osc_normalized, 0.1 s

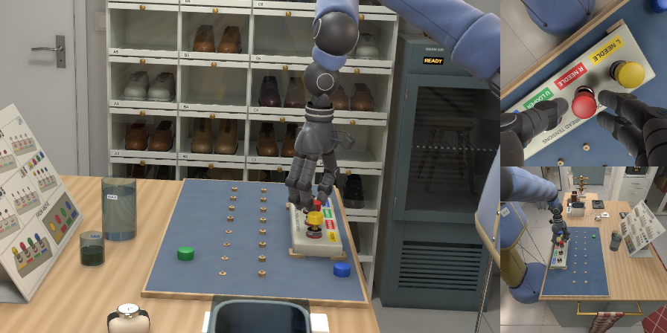R 522 -113 98, 0 -1 -100, 59 81 -1, 36, tips 0 -31 177, 15 27 178, -15 28 178. Camera 563 1376 610, 6 -96 -29, -100 -8 4

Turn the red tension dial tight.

[0.005, 0.000, 0.001, 0.000, 0.000, 0.288, 0.52, 0.000, 0.000, 0.000, 0.000, 0.000, 0.000, 0.000, 0.000, 0.000]
